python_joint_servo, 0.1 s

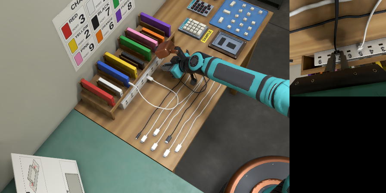R joints 21 3 117 49 18 -59, 770 -219 46, 75 -4 -66, 5 100 0, 15. Camera 380 472 1199, 30 -39 -87, -86 -51 -6
arm.servo_j([0.371, 0.060, 2.035, 0.852, 0.320, -1.035])
arm.gripper.move(0.015)

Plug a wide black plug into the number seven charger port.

arm.servo_j([0.363, 0.080, 2.026, 0.875, 0.304, -1.054])
arm.gripper.move(0.000)
